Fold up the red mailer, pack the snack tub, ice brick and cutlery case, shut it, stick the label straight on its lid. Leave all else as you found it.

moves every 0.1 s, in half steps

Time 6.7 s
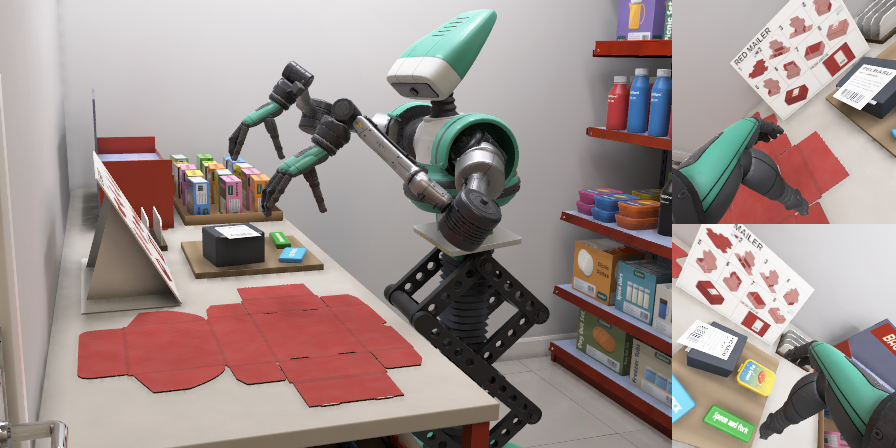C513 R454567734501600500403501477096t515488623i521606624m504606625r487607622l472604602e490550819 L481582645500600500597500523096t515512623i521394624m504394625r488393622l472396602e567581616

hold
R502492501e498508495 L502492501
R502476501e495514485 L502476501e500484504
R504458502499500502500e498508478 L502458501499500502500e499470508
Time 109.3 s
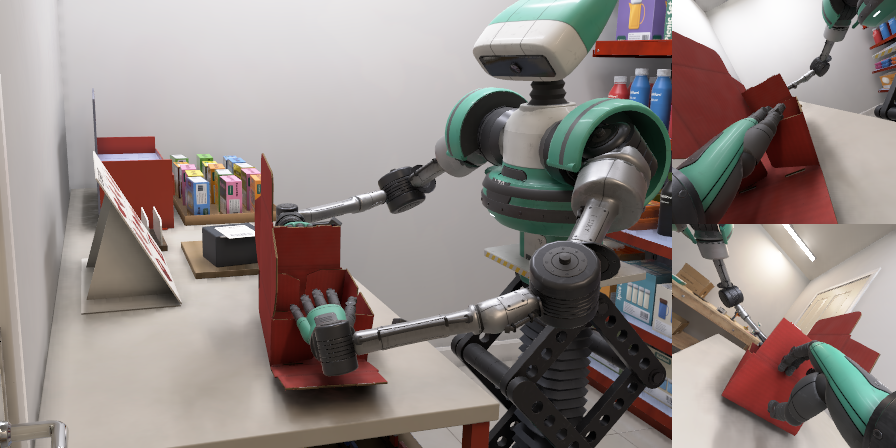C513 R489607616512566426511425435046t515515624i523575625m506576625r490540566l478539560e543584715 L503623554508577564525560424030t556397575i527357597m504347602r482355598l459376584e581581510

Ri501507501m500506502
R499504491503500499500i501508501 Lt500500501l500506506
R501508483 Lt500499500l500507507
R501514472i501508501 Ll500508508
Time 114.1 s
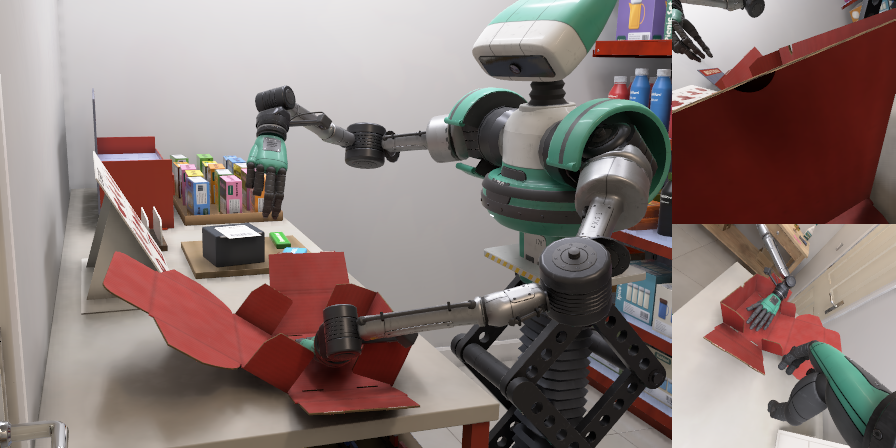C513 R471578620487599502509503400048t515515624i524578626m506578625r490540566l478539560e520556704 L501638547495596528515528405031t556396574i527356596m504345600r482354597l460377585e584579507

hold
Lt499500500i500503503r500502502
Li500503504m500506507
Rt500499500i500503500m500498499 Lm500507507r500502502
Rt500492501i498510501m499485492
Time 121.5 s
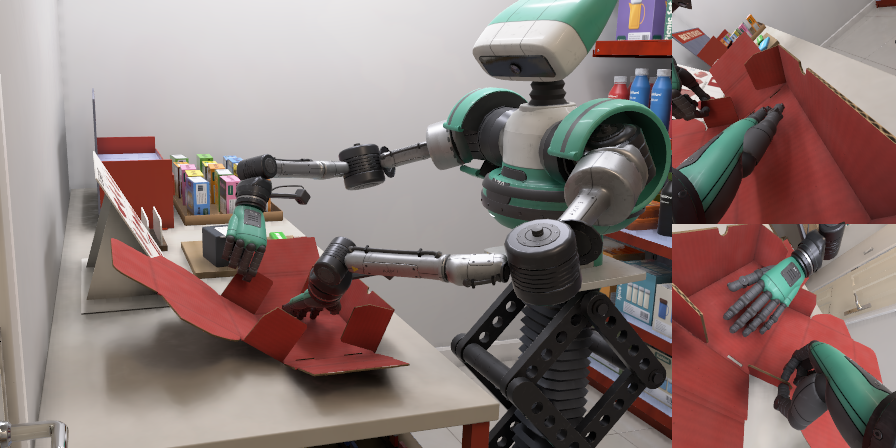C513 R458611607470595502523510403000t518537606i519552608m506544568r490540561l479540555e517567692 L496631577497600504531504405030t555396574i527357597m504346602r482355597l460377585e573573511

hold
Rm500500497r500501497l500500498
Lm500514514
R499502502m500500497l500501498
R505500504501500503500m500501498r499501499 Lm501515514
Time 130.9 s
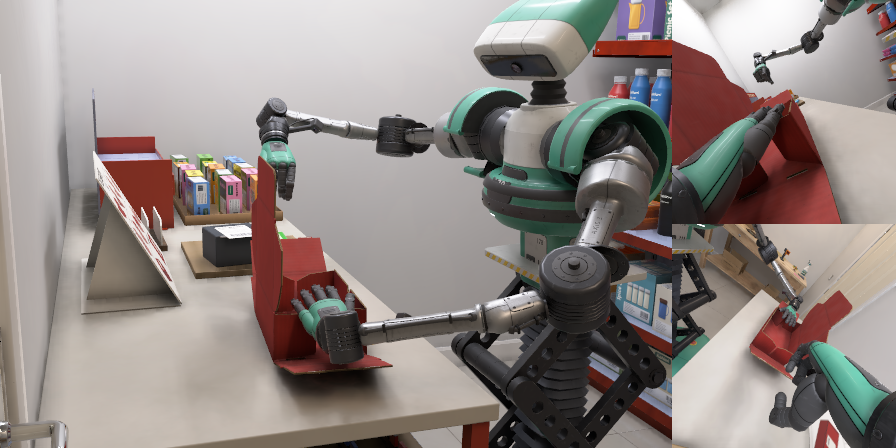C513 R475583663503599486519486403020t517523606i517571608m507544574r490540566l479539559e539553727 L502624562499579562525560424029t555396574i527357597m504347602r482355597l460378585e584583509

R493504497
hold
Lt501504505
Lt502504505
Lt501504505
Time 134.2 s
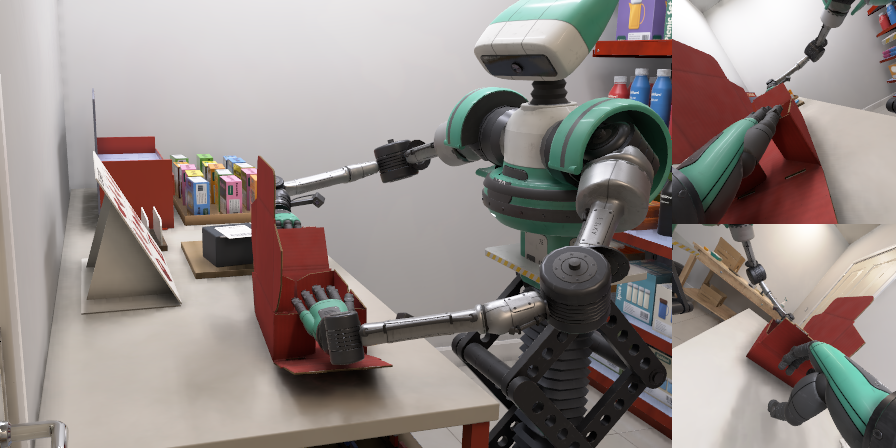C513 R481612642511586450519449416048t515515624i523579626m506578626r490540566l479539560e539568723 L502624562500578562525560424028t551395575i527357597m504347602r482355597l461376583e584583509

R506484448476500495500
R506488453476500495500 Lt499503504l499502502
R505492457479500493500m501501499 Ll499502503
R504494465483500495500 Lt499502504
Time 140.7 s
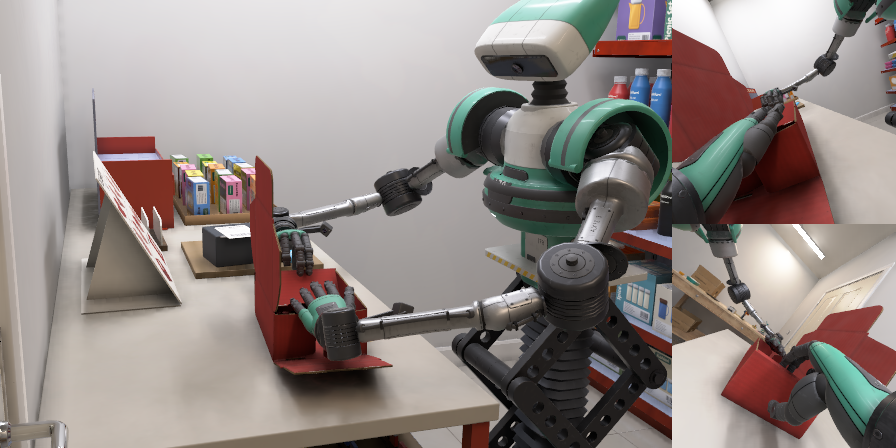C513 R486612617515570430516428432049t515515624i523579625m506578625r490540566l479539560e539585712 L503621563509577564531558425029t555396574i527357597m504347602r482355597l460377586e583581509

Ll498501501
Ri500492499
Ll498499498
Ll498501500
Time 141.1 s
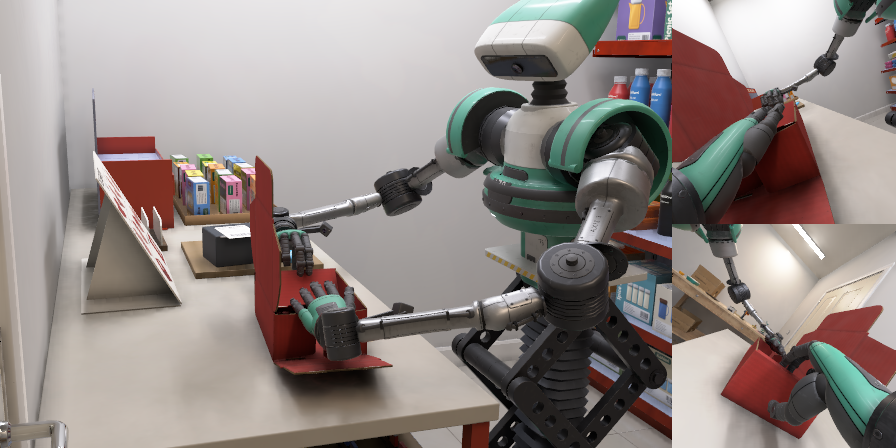C513 R486612617515570430516428432048t515515624i524578625m506578625r490540566l479539560e539585712 L503622563508577564531558425029t555396574i527357597m504347602r482355597l460377585e583581509

Ll498501500
R495516502507500499500 Ll498501499
R500508485533500505500 Ll498501499
R504498465558500511500m499489498 Ll498501498
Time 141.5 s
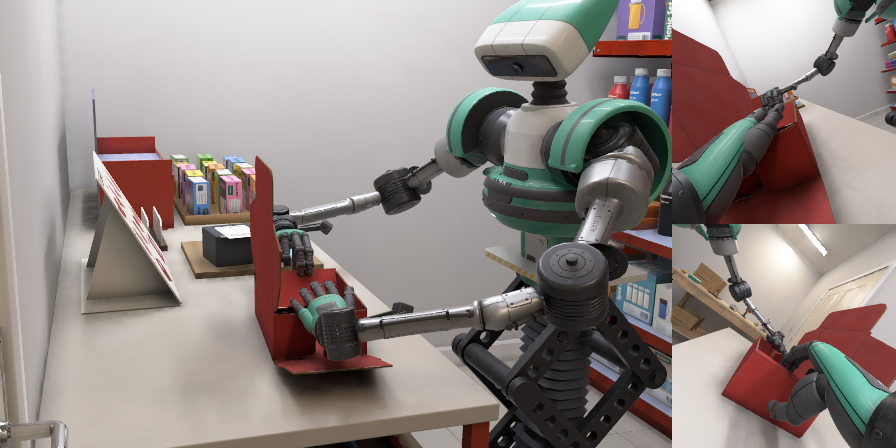C513 R487612617515575435517434427046t515515624i524576625m506576625r490540566l479539560e538583712 L503621563508577563531558425029t555396574i527357597m504347602r482355597l460378586e583581509

R502496468547502511500m499492498
R499500487522502505500i499498500m500496499 Ll499502500
Ri500503501m500500501 Lt499500500l499502500
Ri500506501m500502501 Ll499501501
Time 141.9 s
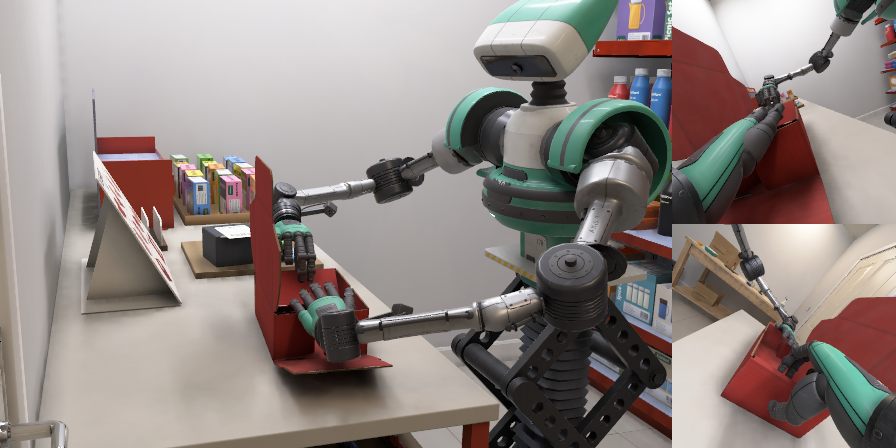C513 R487612613511587452519451415041t515515624i523572625m506570623r490540566l479539560e535578712 L503622563509577564532558425029t556396574i527357597m504347602r482355597l460378583e583582509

R496506500504500502500t500503500i501499500m500500501 Lt499499500
R499510493522500505500t500506500i500495500m501501501
R501514487543500511500t500506500i500495500m501502501
R502520490547506528500t500505500i500501500e479460504 Lt501500500l498502502
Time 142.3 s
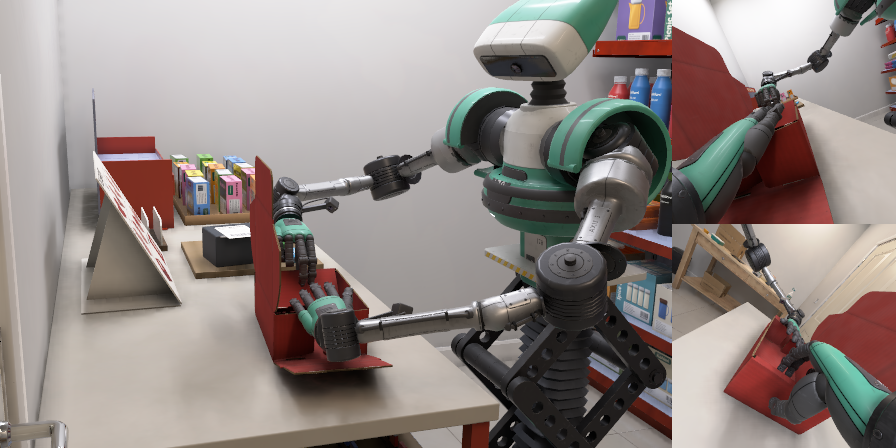C513 R487612613509592461520460411038t515519624i524572625m506572625r490540566l479539560e532576711 L503622563509577563532558425029t555396574i527357597m504347602r482355597l460377583e583582509

R503522497536512545500t500505500 Ll498502503
R506522502524510553500 L499514497t499500500
R506520502519506549500t500504500 Lt499500500l498502503
R501518503515504532500t500504500i500499500 Ll499502503
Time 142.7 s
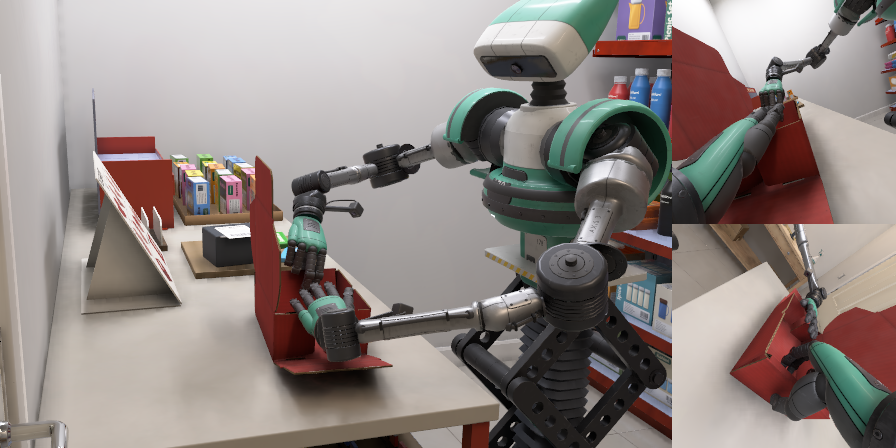C513 R488616613477596484522489403035t515524624i524575625m507574625r490540565l479539560e532570716 L503622563509577563532558425029t555396574i527357597m504347602r482355597l460377584e583582509

Rt500504500i500499500 Lt501501500l499502503
R495514507502500501500t500504500i500499500 Lt500500501l499502503
R494514508496500498500t499503500i500499500 Ll499503504
R495514511489500495500t499504500
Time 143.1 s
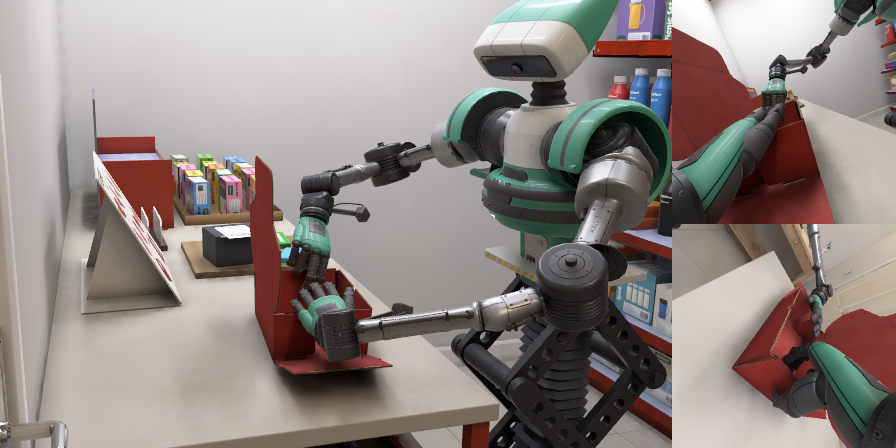C513 R488616614467594487521494402031t515529624i524575625m507574625r490541565l479539560e533569717 L503622563509577564532558425030t556396575i527357597m504347602r482355597l460377585e583582509

R495514511483500493500t500505498i499496499m500497499 Lt500499500
R494516510481498492500t503524491i498486497m499488496r500500499l500500498 Lt501500500l498501502
R494516510483500493500t506539480i498476494m499479493r500500497
R493514508489500495500t507543475i498476493m499479492r500500498l501500497 Lt499499500
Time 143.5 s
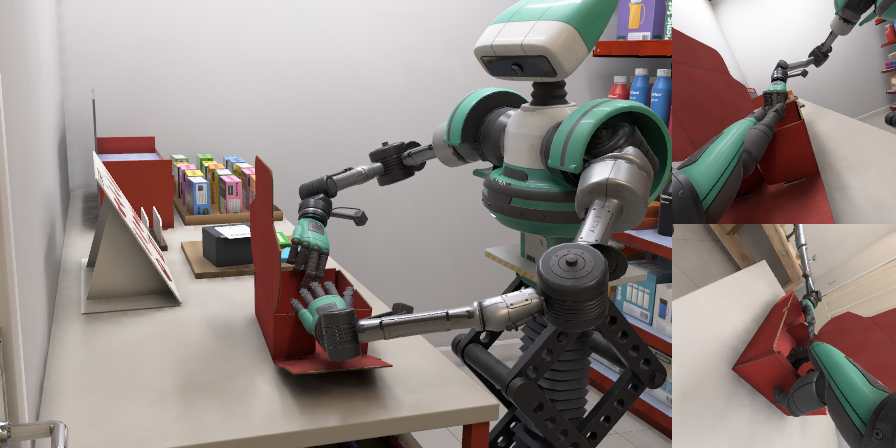C513 R487616615469592477522483404020t515534623i523570624m506569623r490542564l478539559e537569720 L503622563509577564532558425030t556396575i527357597m504347602r482355597l460377585e583582509

Rt507541475i498481494m499482493r500501498 Lt501500500l499504504
Rt506540476r500501498l501501498 Ll499505505
Ri498484494m499484493r500501498l501500498 Lt500500499l499503503
Rt506539475r500500498l500500498 Ll498501501
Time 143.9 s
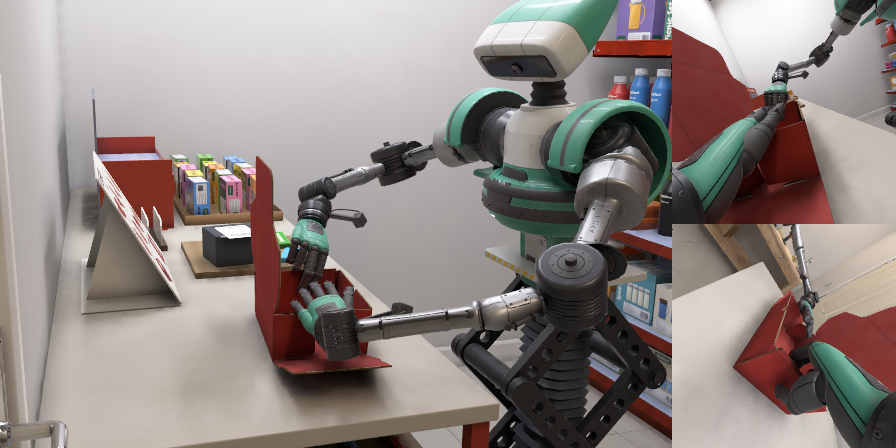C513 R487617615470592474522480404009t515539622i522563623m506563623r490545561l479540556e537569721 L503622563509577564532558425030t557397574i527357597m504347602r482355597l460379587e583582509

Ri499483494m500483493r499500498l500500498 Lt499500500l498500500
R497512497
Rl500501498 Ll499500500
Ll499501501
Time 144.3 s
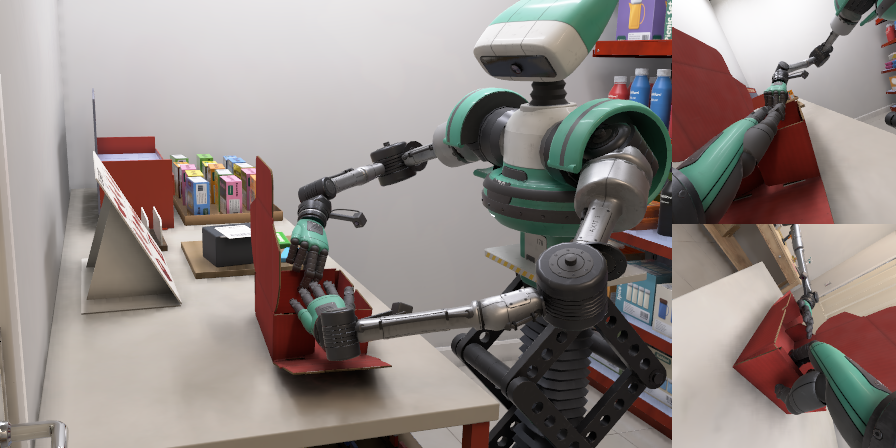C513 R487617615470592474522480404008t516540622i524562624m507563623r489545560l479540554e537569721 L503622563509577564532558425030t556397574i527357597m504347602r482355597l460377586e583582509

Ll499501501
R499512497495500496500r500499498l500501498
R498510499485500494500
R497508501476500490500 Lt502500500
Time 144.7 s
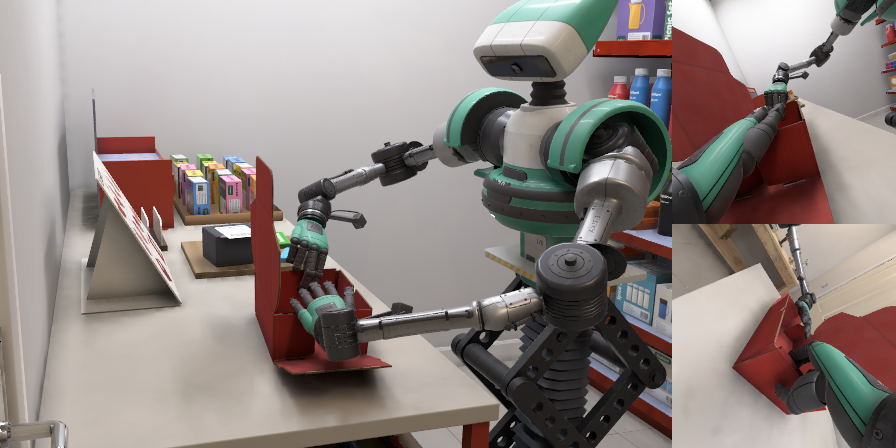C513 R487617616471591470521476405007t516540622i524562624m507563623r489545559l478541551e538569722 L503622563509577564532558425030t556397574i527357597m504347602r482355597l460376584e583582509

R497508501471500490500
R497506501475500492500 Lt499499500
R496504498485500494500t506540475i497485494m498482491
Ll499502502
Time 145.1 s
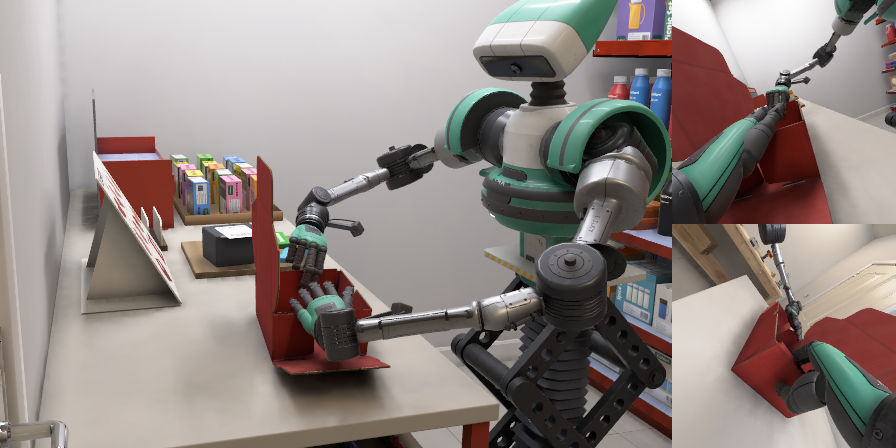C513 R487617616474586457520461410004t515542621i524560623m508562623r489545559l478541551e542572723 L503622563509577564532558425030t557397574i527357597m504347602r482355597l460376584e583582509

Lt499500500
Ri498482492m495480489r501499498
Lt499500500l499502502
hold
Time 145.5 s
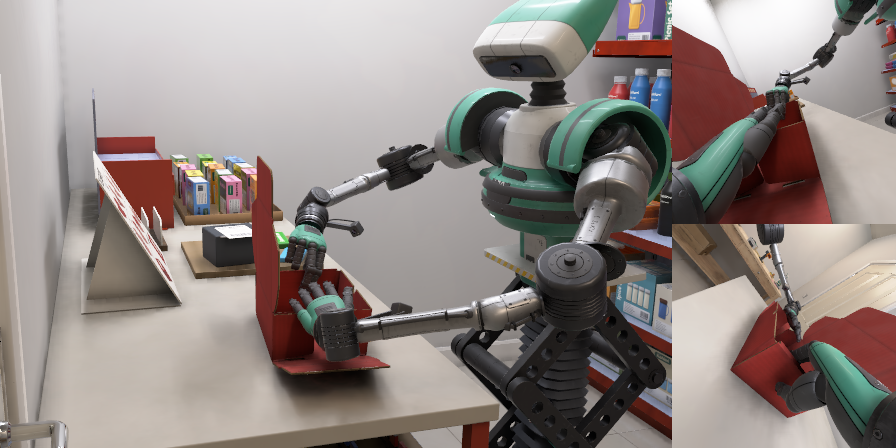C513 R487617616474586456520460410003t516543622i524560624m511562624r490544557l478541551e542572723 L503622563509577564532558425029t555396574i527357597m504347602r482355597l460377584e583582509

hold
R497500490521494485500t505536478i496485494m495481490r500500499 Lt499499500
R493496486544490471500t504530484i497488495m495484492
R490496483558488463500t503525488i497491497m495487494 Lt501500500
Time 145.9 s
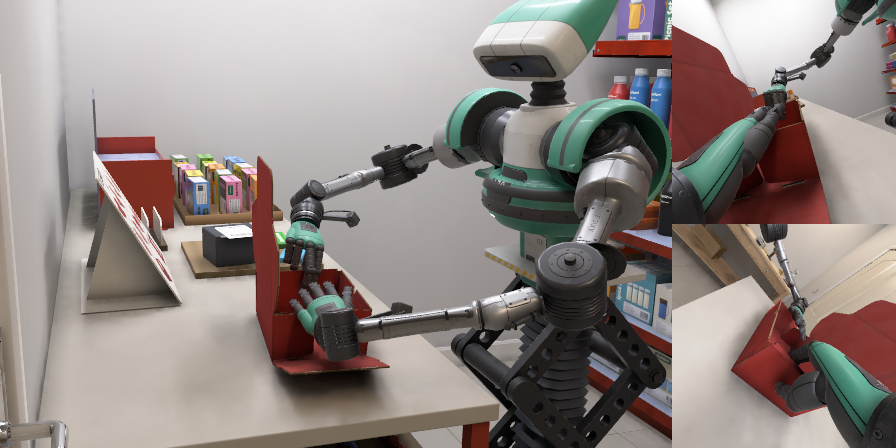C513 R487616616484593468520472406004t516543622i524561624m510562624r490543555l478541551e536571719 L503622563509577564532558425029t555396574i527357597m504347602r482355597l460377585e583582509

R491500485558490463500t503522490i498492497m495488495 Ll499502502
R495508491541494474500t503518492m497488495 Lt501501500
R498518495t504514494m499488494 Lt502501500
Rt503515493i499491497m500490495 Lt500500501l499503503
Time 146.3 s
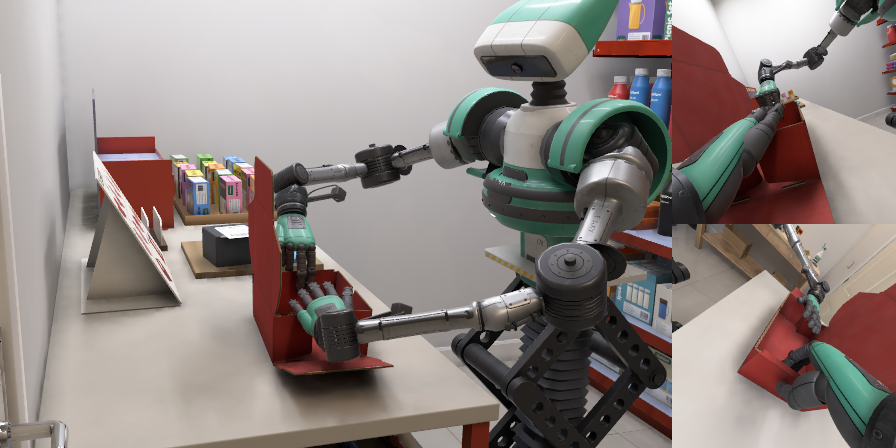C513 R486615615498600493521493402004t515545622i524564625m505564626r490542551l478542550e527569709 L503622563509576564532558426029t556396574i527357597m504347602r482355597l460377585e582582509

Rt502514493i499492497m500491495
Rt502514494m500491496 Ll500502502
Rt502513494 L500518500502500490500t497499500
R499522497t502510496i499494498m500493497r499501503
R499526497t501503499i500498500m500498499r500500501 L502518501t500500499l500501501
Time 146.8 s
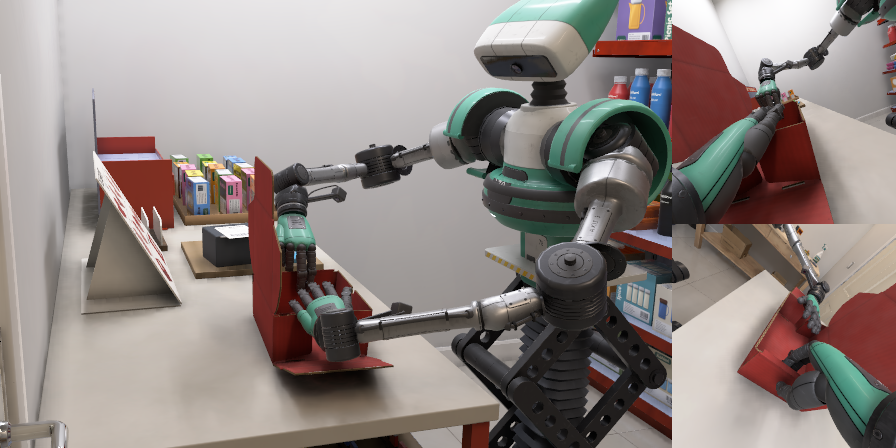C513 R486615615497600492521493402005t515544622i524564625m506564625r490542551l478542550e527569709 L503622563509576564533558426029t554396575i527357597m504347602r482355597l460378585e582582509

R499532497t500499500i500501500m500501500r501500500e493502486 Ll500500501
R498536499r500501500 Lt502500500
R499540502t500499499i500502500m499502500r500501501
R499540502i500503500m499503500 Ll500503503
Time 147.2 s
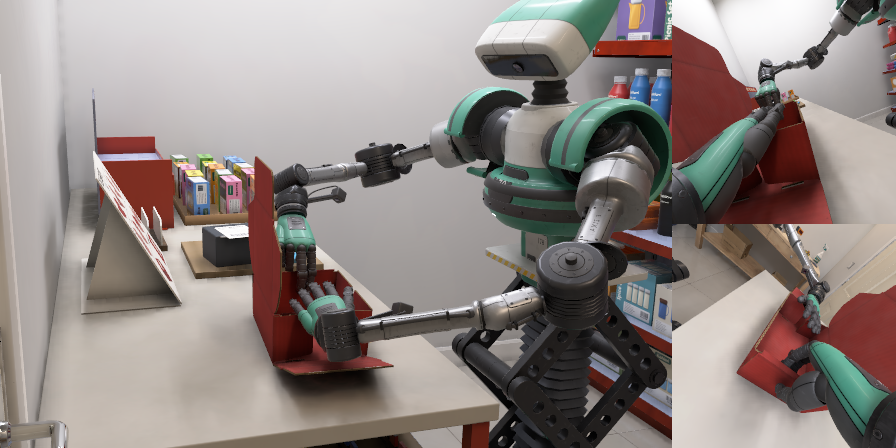C513 R486615614497600492521493403009t515541623i524565625m506565625r491541549l478542550e526569709 L503622562509576564533558426029t556396574i527357597m504347602r482355597l460376584e582581509

Rt500496500i500501500m500501500r499500505l500499501 Ll499503504
Rt500496500i500499500m500498500r499500506
Ri500497500r499500507l500500501
Rt500499500i500497500m500498500l501500501
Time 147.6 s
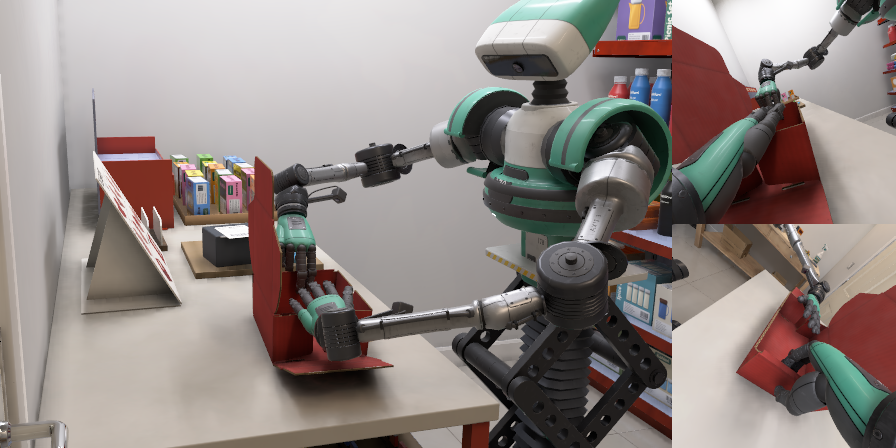C513 R486615614497600492521493403013t515537622i524565625m506565625r490540550l478541551e527569709 L503621563509576564533558426029t556396574i527357597m504347602r482355597l460377585e582581509

Rr500501507
R499538502 L500522500501500492500
R500530500i500498500r500502507 L494524500499500502500l500502502
R500522500r499503507 L488526497496502516500
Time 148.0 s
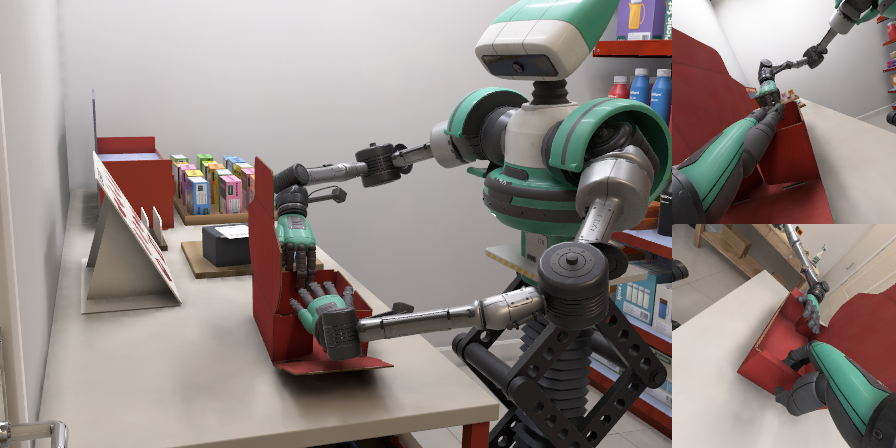C513 R486615615497600492521493402014t515537622i524565625m506565626r491539552l478541552e527569709 L503622562507577563531558425029t556396574i527357597m504347602r482355597l460377586e583581509

Rm500498499 L484526498495502524500
R499522497i500496499 L480526496495500524500
Rm500497499r499503506 L483524495498500516500t501501501l500499498
Ri499495498m500496498r500504506 L485524494499500508500l500497497
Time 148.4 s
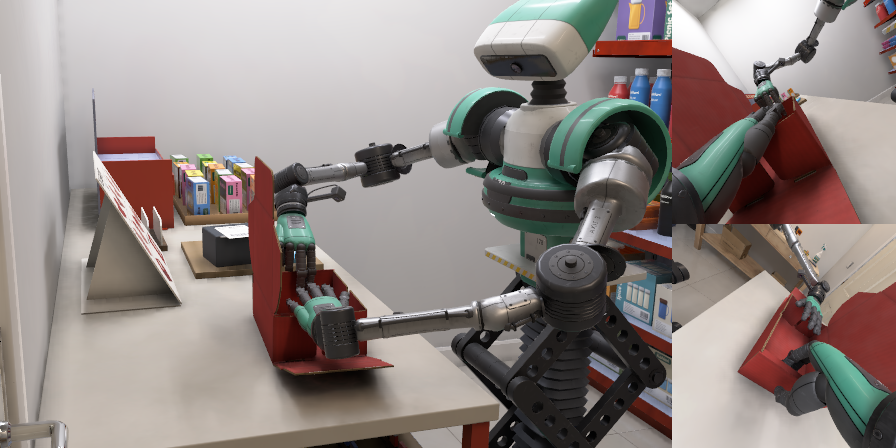C513 R486615615498600492521493402015t515537623i524566626m506566626r490540553l478541552e527569709 L498623562494580560521560422028t554395573i527357597m504347602r482355597l460381590e582582510

R500528496i499494498 L489526495500500504500t502502502l500497496
R500532496m501495498 L491528496t502502502
R500536496i499493498 Lt501502503l500498497
R500540496r499503507 Lt500502503
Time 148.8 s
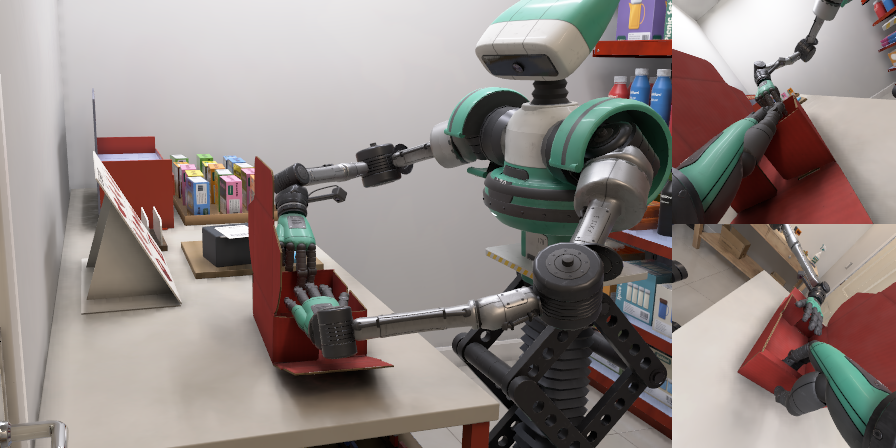C513 R486615615497600491520492402014t515536623i524565625m507566625r491541553l478541552e527569709 L497623561493580559520559422029t557396573i527357597m504347602r482355597l461380589e581582511

Ri499493498m500494498
Rr499504507 Lt498501504
Ri499492498m499494498
hold
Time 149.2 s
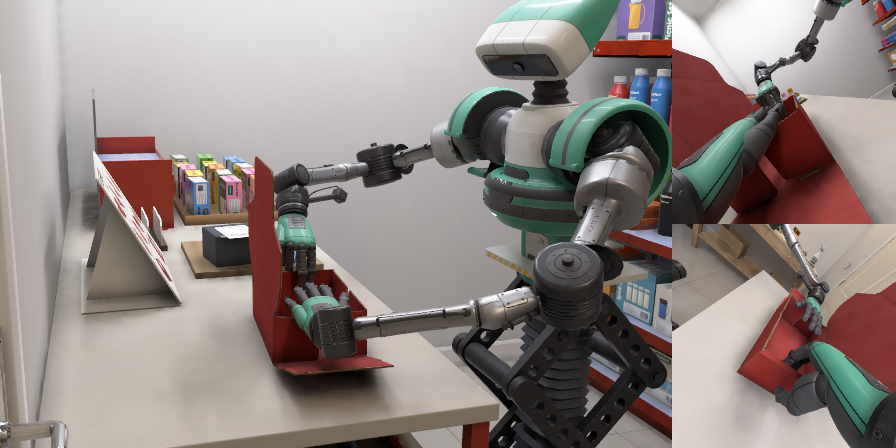C513 R486615615497600491520491402014t515536623i524565625m507566625r491541553l478541552e527569710 L498623561493580559520559422029t557396574i527357597m504347602r482355597l461380589e581582511

Rr499504508
Ri499491497m499493498
L496524494t498501503
Ri499490497 L500504478495500502500
Rm500492498r498503508 L508476460488500504500e527472466
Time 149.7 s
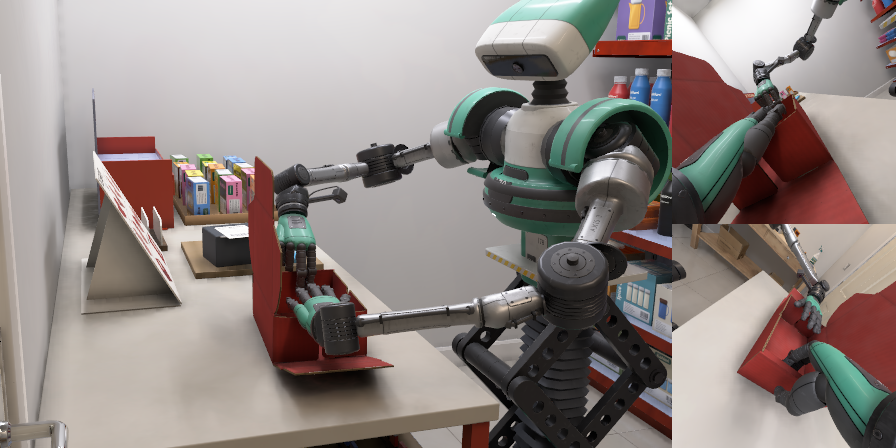C513 R486615615497599490520491402014t515536623i524565625m506566626r491541553l478541552e527569710 L498622559492583556520556420030t555397576i527357597m504347602r482355597l461380589e582582509

Rr498503509 L514444439479500504500e535450452
R500538496i498490497 L520424424471500503500t500499499e538436449
R501528498i498489497m500492497 L521432407470500499500t501499498e535438458
R502516501r500504508 L520450394474498496500t502499498
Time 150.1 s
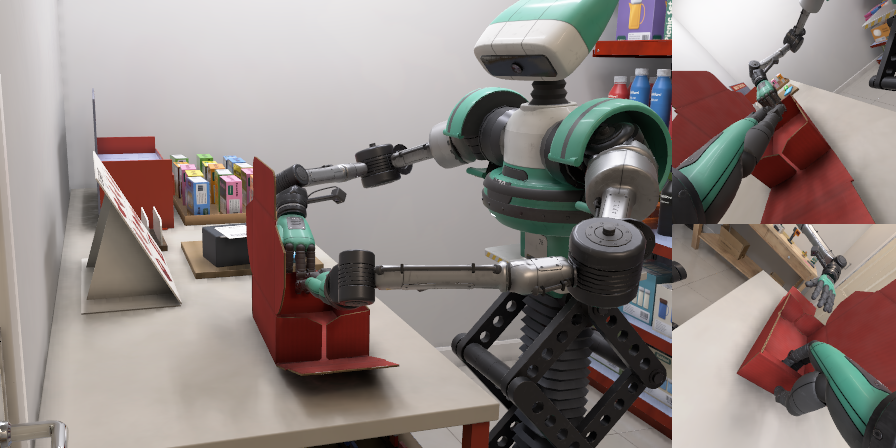C513 R486615614498600491520492402012t515536623i524563625m506564626r489542557l478541552e527569709 L503609542491592539520540410030t556397575i527357597m504347602r482355597l461380589e590570500

R502512501r500504507 L518460387476498495500t501500499
Rm500498498r500501503 L520460387479500493500t502500499
Rt500501500i499497499m500500499r500500501 L522462394481500494500t499500500
Ri500498499m499501500r500499500 L521468403481498494500
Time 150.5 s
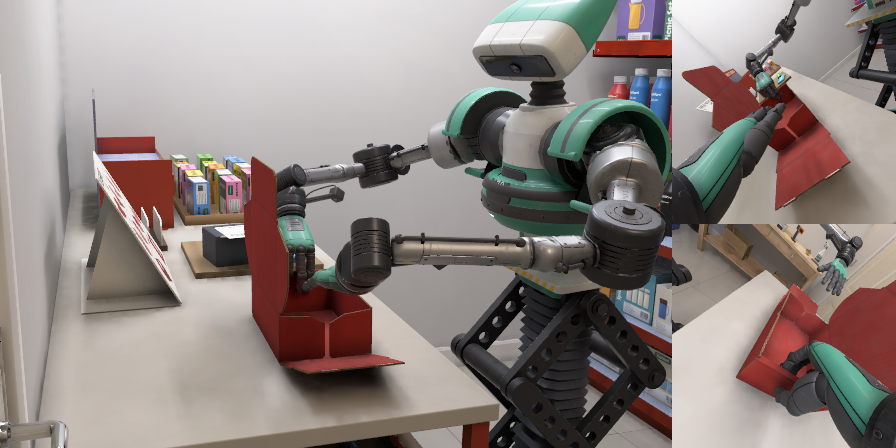C513 R486615614500600494521494402008t514536623i523557624m506560623r490544560l478541552e526569708 L508601518494597525522525406030t557397575i527357597m504347602r482355597l461380589e593563496

Ri500499500m499502501r501498499 L516474418483498495500t498499500e501470492
Rt500502500i500501500m500503502r501498498 L511480437486500497500t495498500
Rm501504501 L506488466t498499500
Rt501503500i500502501r500498498 Lt501500500
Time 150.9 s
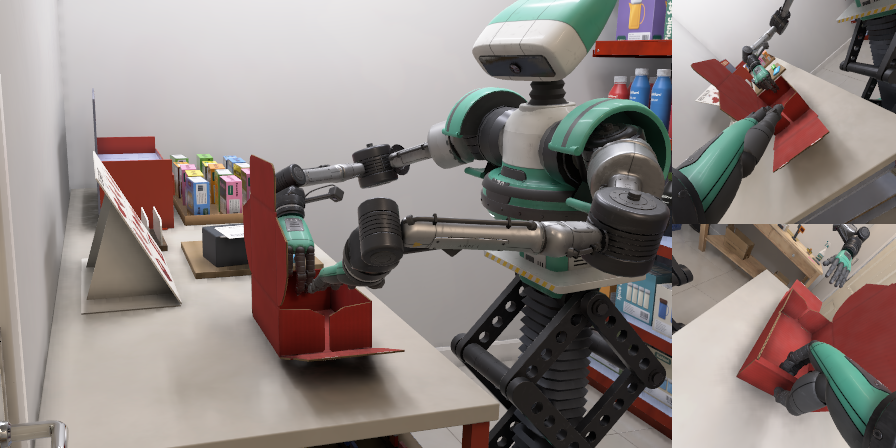C513 R486616615500600495521495402011t514535623i523558624m506563625r490543558l478541552e526569708 L510597507495598517522518404029t554395575i527357597m504347602r482355597l461380589e593558495

Ri501504501
Rt501504499i501504501r500498498
Lt497499500
Rt501505498r500499498
